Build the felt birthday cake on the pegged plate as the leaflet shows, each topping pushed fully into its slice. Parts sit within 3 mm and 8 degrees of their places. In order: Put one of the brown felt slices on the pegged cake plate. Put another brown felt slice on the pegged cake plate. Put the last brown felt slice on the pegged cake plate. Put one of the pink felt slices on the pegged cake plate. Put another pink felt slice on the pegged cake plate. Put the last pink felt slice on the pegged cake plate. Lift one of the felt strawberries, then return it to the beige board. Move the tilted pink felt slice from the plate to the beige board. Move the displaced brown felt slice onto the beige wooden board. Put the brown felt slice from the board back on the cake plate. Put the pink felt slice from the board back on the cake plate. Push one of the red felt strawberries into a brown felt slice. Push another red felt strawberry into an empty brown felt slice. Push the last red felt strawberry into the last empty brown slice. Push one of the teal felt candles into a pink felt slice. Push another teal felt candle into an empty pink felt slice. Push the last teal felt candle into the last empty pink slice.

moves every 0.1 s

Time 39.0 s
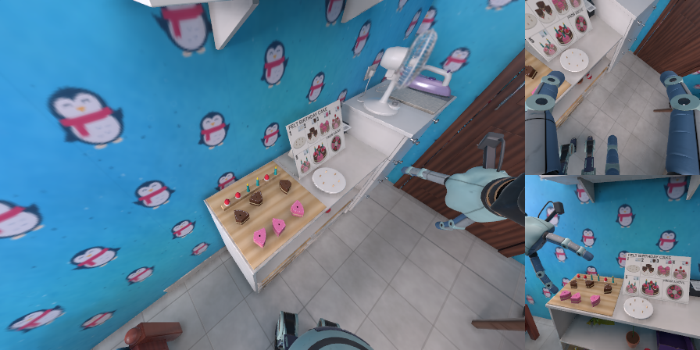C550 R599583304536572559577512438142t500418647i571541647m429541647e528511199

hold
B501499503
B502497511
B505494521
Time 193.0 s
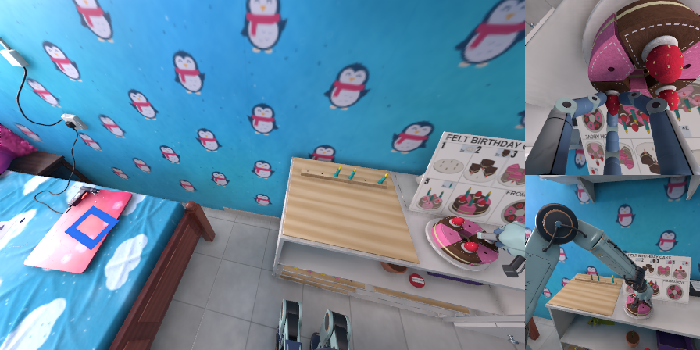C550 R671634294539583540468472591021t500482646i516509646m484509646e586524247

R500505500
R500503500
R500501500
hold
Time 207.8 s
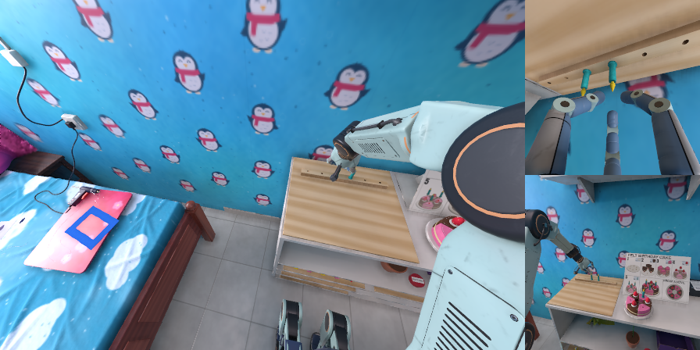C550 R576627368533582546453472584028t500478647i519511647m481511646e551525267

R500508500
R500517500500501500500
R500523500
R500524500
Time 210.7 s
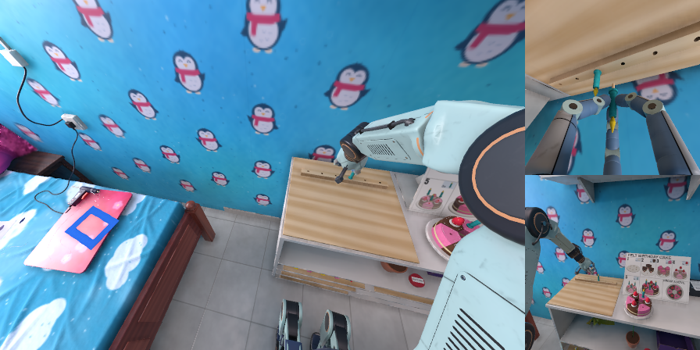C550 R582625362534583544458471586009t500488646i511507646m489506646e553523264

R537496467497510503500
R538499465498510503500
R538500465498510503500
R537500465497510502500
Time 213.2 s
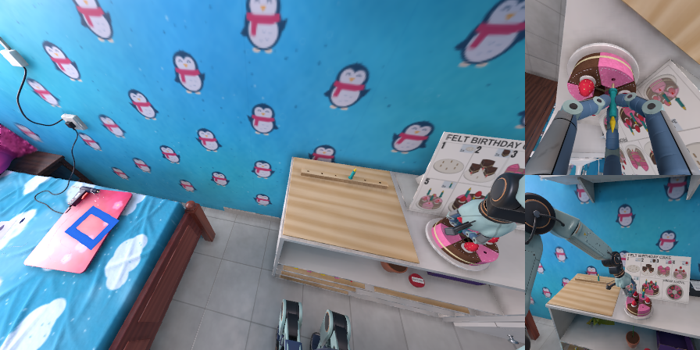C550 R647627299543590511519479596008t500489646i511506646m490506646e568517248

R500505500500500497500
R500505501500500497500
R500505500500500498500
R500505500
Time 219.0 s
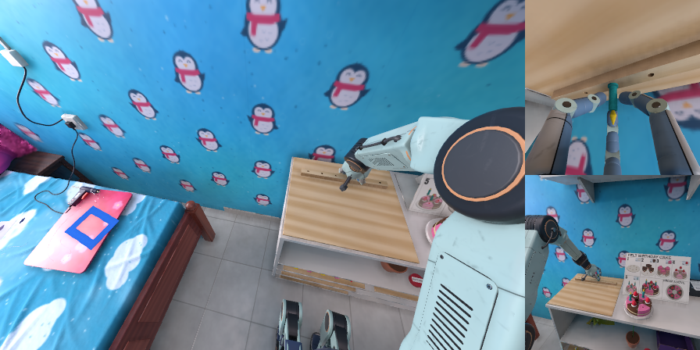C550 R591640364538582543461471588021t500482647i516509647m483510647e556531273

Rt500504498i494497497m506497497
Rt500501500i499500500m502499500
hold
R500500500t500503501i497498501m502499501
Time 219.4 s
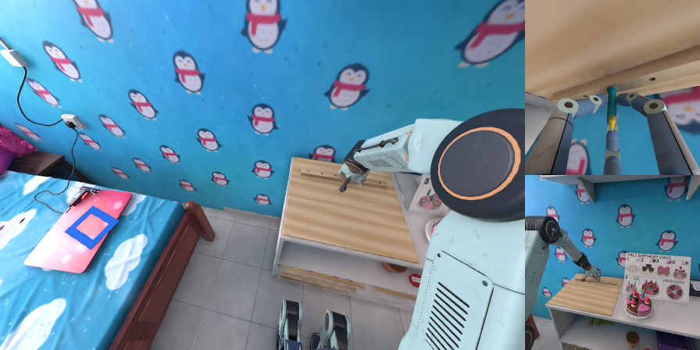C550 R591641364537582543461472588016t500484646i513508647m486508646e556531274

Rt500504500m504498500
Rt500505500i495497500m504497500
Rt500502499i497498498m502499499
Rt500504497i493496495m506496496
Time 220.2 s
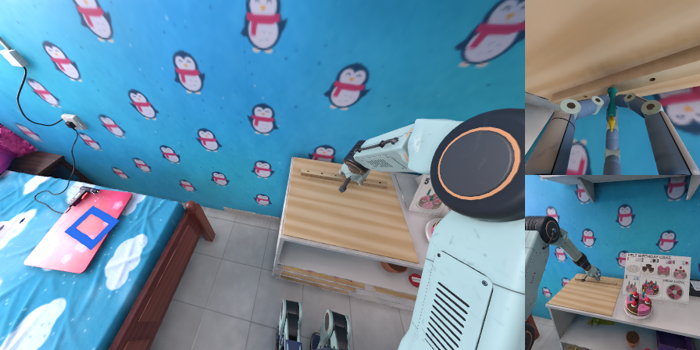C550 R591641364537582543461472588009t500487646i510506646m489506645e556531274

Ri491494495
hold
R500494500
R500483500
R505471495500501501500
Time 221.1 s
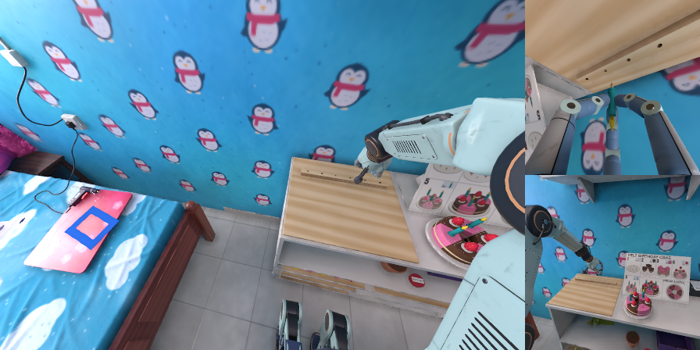C550 R598621357538584539470471591008t500487646i510506646m490506645e556522261

R523461475498508503500
R525464473498509502500
R528470471498510502500
R531478469498511503500
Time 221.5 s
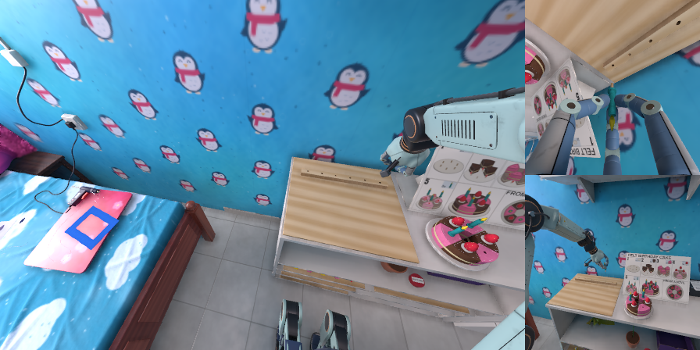C550 R609605344539586532484472595008t500487646i510506646m490506645e556516250

R534487466498512503500
R535494464499513503500
R535499463498513502500i491493494
R535500463498513502500
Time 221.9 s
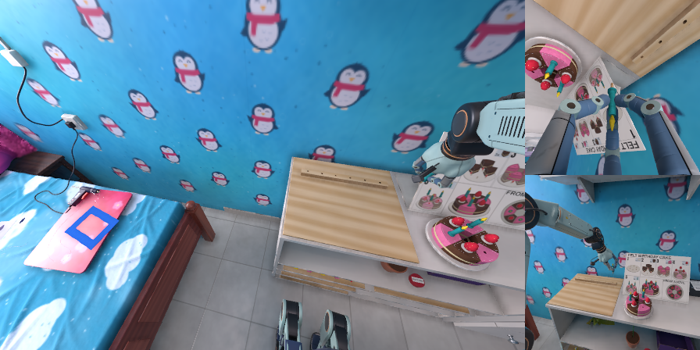C550 R624602328540589523503474596008t500487646i510506646m490506645e557514244

R536500463498514501500
R536502464498514501500
R535507464498513501500
R534513465498513501500
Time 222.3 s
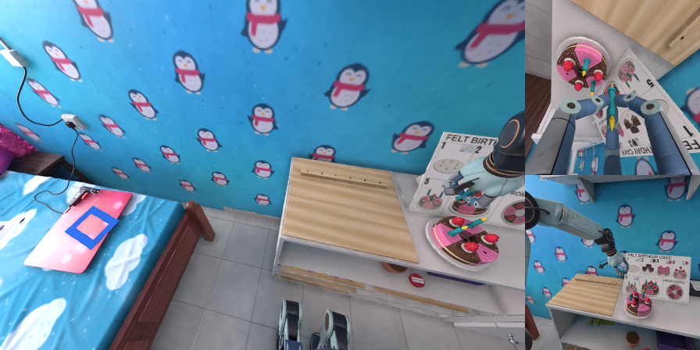C550 R639603312541590513523476594008t500487646i510505646m490506645e560514243

R532519466498512500500
R531525468498511499500
R529530470499511499500
R527532472499511499500
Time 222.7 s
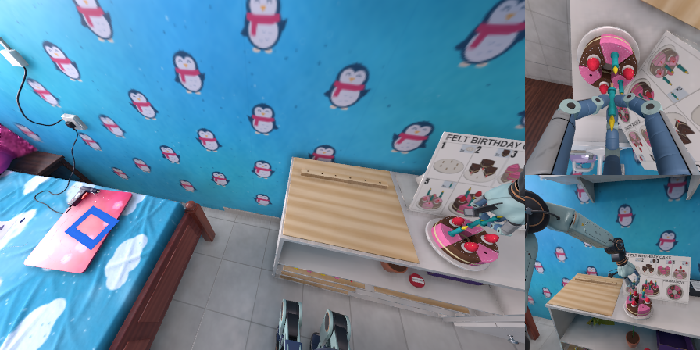C550 R653614297542591504539478589008t500487646i510505646m490506645e567516246

R526532473499510499500
R523528476499508499500
R517520482499506499500
R510512489499504500500t500508497m506496497
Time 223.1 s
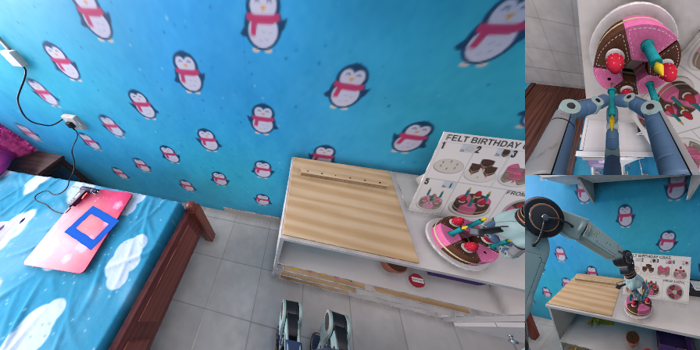C550 R661625287543590498549479585008t500487646i510505646m490506645e575520249

R504505496500502500500
hold
hold
hold
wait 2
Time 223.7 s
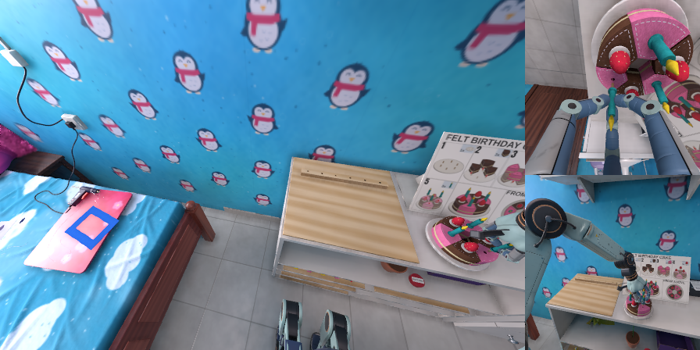C550 R663627285543590496551479583008t500487646i510506646m489505645e576521249

hold
R500501500499500499500
R500503501498500498500
R500505502498500498500
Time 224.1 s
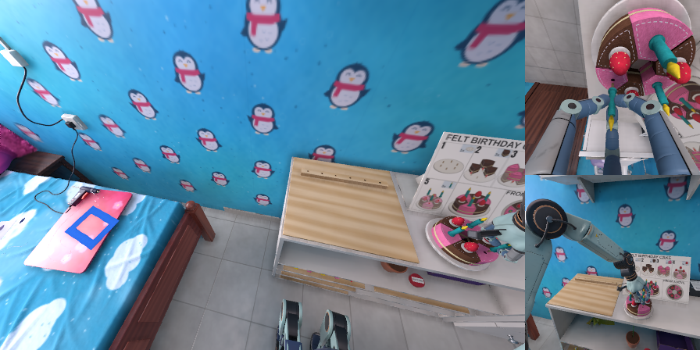C550 R663628286545589495551480584008t500487646i510506646m489505645e576521250

R500505501
R500505500499500500500
R500505500
R500506500
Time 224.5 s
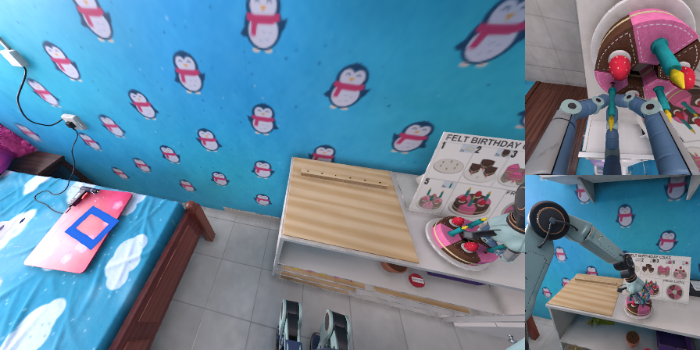C550 R663630286545589494551480584008t500487646i510506646m489505645e577522251

R500506500
R500505500
R500505500
R500505500
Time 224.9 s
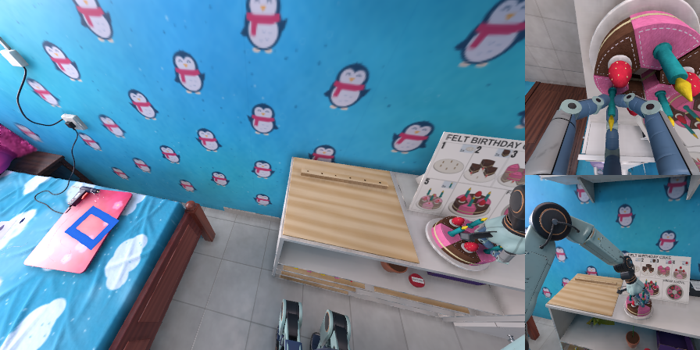C550 R663633286545589494551480584008t500487646i510506646m489505645e578523252

R500505500t500508496i492493495
R500504500
hold
hold
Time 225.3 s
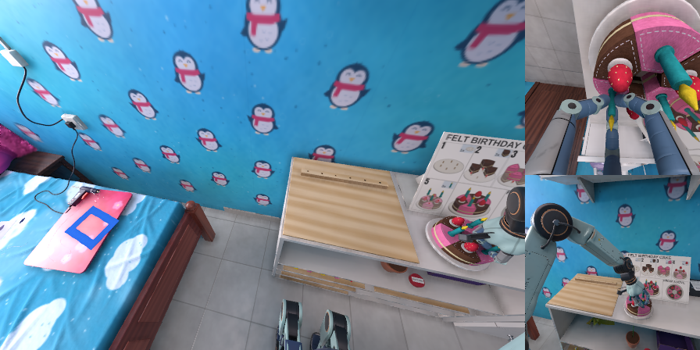C550 R663634286545589494551480584008t500487646i510506646m489506645e579523252

hold
Rt500506497i494494496m505497498
Rt500502499i498498499m502499499
Rt500499500i501501500m499500500
Rt500497500i503502500m497502500
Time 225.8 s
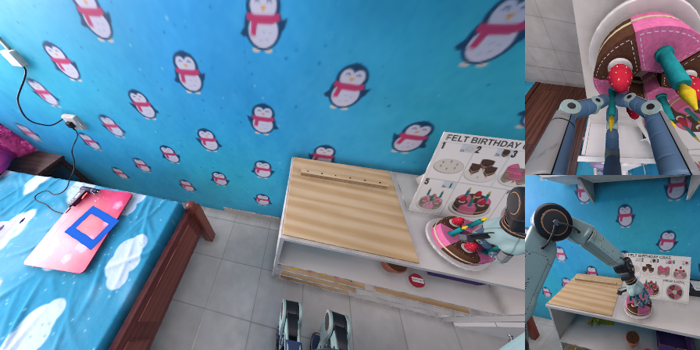C550 R663634286545589494551480584010t500486646i511506646m489506646e579523252

Rt500495500i504502500m496502500
Rt500493500i507504500m494504500
hold
Rt500497500m497502501
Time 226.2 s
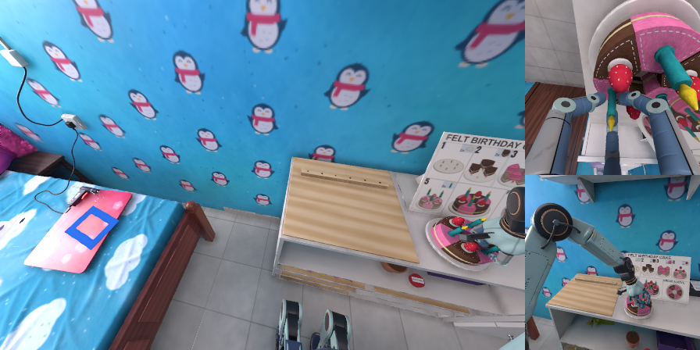C550 R663634286545589494551480584021t500480646i516509646m484509646e579523252

hold
hold
R500488500
R499474500t500494500i506503500m494504500
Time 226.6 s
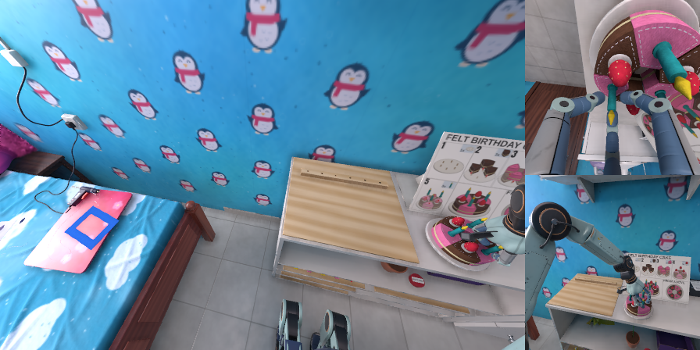C550 R663630286545589494551480584027t500479646i519511646m482510647e578523251

R492464503t500488500i510506500m489506500
R482461507
R468469513
R457480517
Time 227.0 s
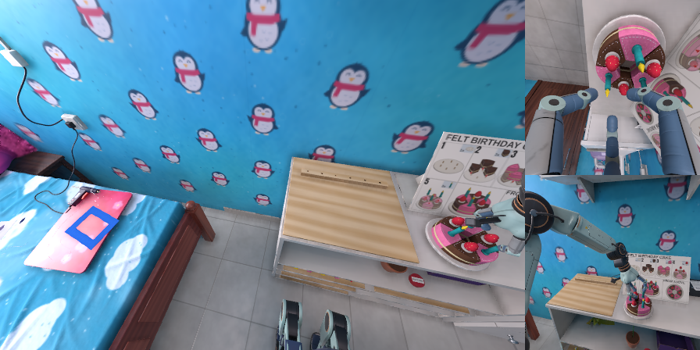C550 R653616290545589494551480584049t500467646i528516646m472516647e568517246

R452486519
R451487519
R452488518
R455488518
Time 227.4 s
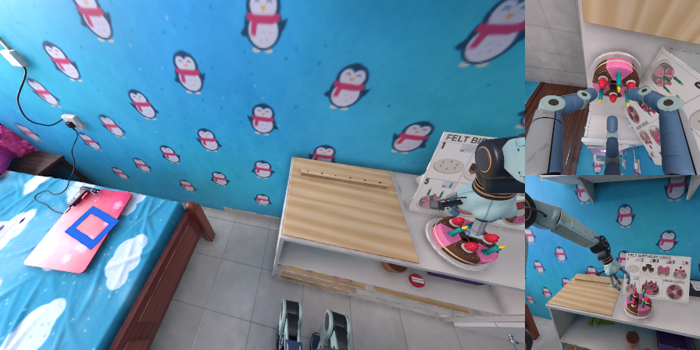C550 R632610298546589494550480584050t500467646i528517646m471516647e558513242

R464490515
R475494510
R487497505
R496499502
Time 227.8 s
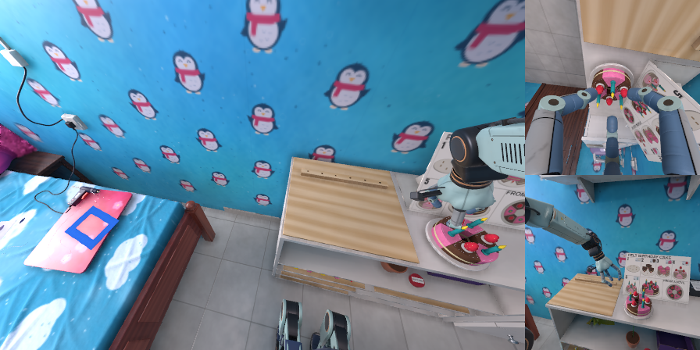C550 R623607302546589494551480584050t500467646i528517646m471516647e555512240

hold
hold
hold
hold
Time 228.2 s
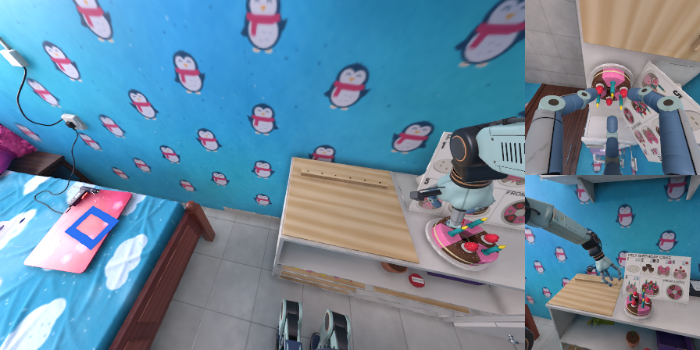C550 R623607302545589494551480584050t500467646i528517646m471516647e555512240

hold
hold
hold
hold
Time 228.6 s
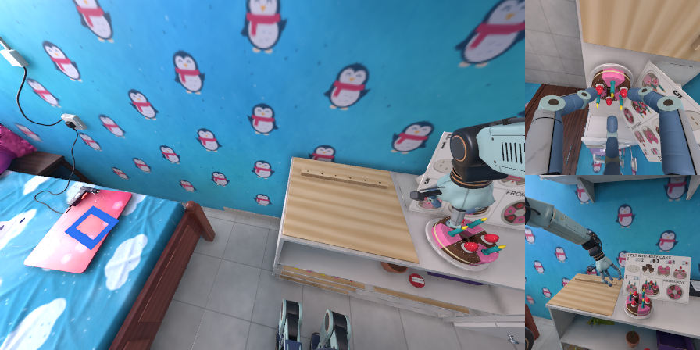C550 R623607302545589494551480584050t500467646i528517646m471516647e555512240

done
